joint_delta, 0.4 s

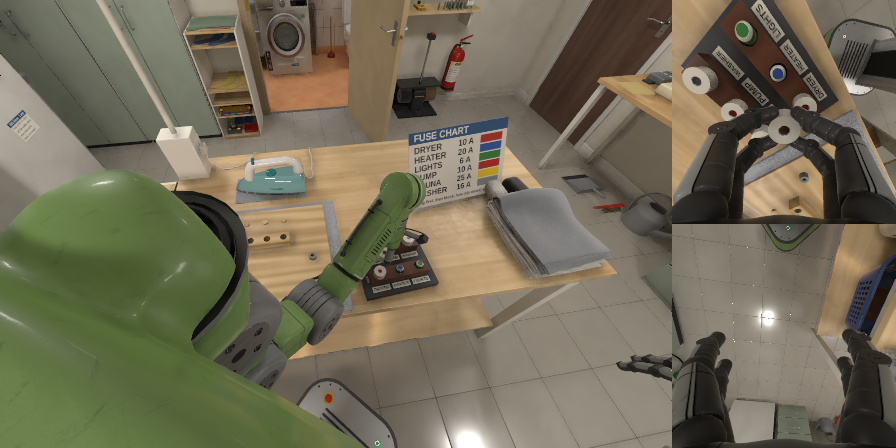R joints 29 -7 86 38 112 158 28, 468 -413 205, 0 1 -100, 58 81 1, 126, tips 18 -74 147, 18 74 147, -18 74 147, -18 -74 147. L joints -4 -6 50 74 104 165 117, 490 171 114, -1 1 -100, -99 -16 1, 12, tips 19 14 146, 18 -13 145, -18 -14 145, -18 14 145. Torso joints 818. Base. Head 37 53. Camera 93 44 771, 48 37 -80, 60 -80 0

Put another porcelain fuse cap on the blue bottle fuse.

R500498502500500501499500r500500500 L434608340549526478699488t499489496i500516493m500516494r500484494 B500500500 E500500
